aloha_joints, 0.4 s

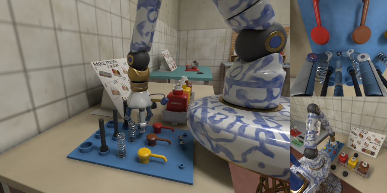R joints -24 35 -18 131 35 18 -88, 395 44 34, 0 0 -100, 45 89 0, 19, tips 0 -17 145, 15 9 145, -16 9 145. Torso joints 567. Base. Camera 186 525 314, 35 -89 -29, -93 -36 -2
[-0.420, 0.611, -0.321, 2.289, 0.612, 0.321, -1.541, 0.13, 0.000, -0.017, 0.145, 0.015, 0.009, 0.145, -0.016, 0.009, 0.145, 0.567, 0.000, 0.000, 0.000]

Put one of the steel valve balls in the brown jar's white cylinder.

[-0.378, 0.645, -0.275, 2.284, 0.634, 0.280, -1.565, 0.14, 0.000, -0.018, 0.147, 0.016, 0.009, 0.147, -0.016, 0.009, 0.147, 0.567, 0.000, 0.000, 0.000]
